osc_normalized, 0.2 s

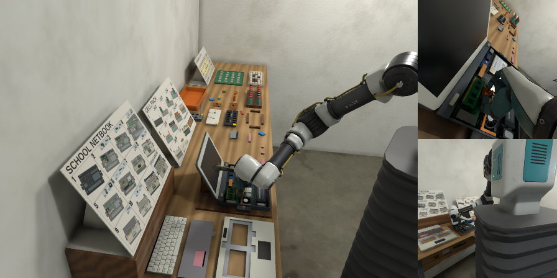R 180 -575 17, 0 0 -100, -87 -49 0, 9, tips 17 30 106, 18 63 108, 6 45 63, -10 43 56, -22 42 51. Base. Camera 1036 -113 810, -70 -51 -50, -60 80 3

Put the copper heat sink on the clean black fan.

[-0.002, -0.003, 0.029, 0.004, 0.002, 0.000, 1.00, 0.000, 0.000, 0.000, 0.000, 0.000, 0.000, 0.000, 0.000, 0.000, 0.000, 0.000, 0.000, 0.000, 0.000, 0.000, 0.000, 0.000, 0.000]
